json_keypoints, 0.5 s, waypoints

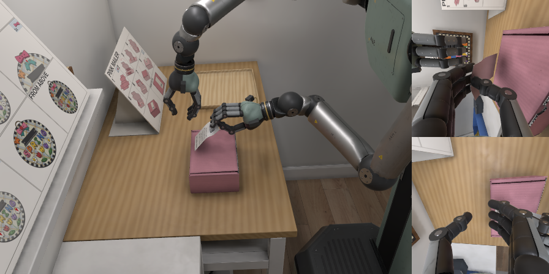R 687 -83 191, 13 -1 -99, -99 0 -13, 30, tips 0 -25 145, 23 23 147, 0 23 147, -23 23 146. L 578 -44 158, 96 0 -27, -27 0 -96, 0, tips 0 -8 135, 23 -16 147, 0 -16 146, -23 -17 147. Base. Camera 573 989 890, 3 -80 -60, -100 0 -6
{"right": {"points": [670.6, -81.5, 310.3, 711.5, -82.9, 194.8, 661.7, -82.7, 188.1], "thumb": [0.0, -24.9, 145.1], "index": [23.0, 23.0, 146.8], "middle": [0.0, 23.0, 146.8], "ring": [-23.0, 23.0, 146.4]}, "left": {"points": [462.6, -43.8, 190.7, 575.3, -43.9, 148.5, 580.7, -44.0, 167.7], "thumb": [0.0, -7.8, 135.2], "index": [23.0, -16.3, 146.7], "middle": [0.0, -16.3, 146.3], "ring": [-23.0, -16.7, 147.1]}, "base": [0.0, 0.0, 0.000]}

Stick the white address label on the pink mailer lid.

{"right": {"points": [663.4, -60.6, 280.2, 704.3, -61.9, 164.7, 654.5, -61.7, 158.0], "thumb": [0.0, -24.8, 145.2], "index": [23.0, 22.6, 146.8], "middle": [0.0, 22.5, 146.6], "ring": [-23.0, 22.9, 145.9]}, "left": {"points": [455.2, -44.2, 166.1, 564.7, -44.6, 116.0, 571.4, -44.5, 134.9], "thumb": [0.0, -19.7, 125.4], "index": [23.0, -15.9, 146.6], "middle": [0.0, 9.1, 133.5], "ring": [-23.0, -16.5, 147.0]}}
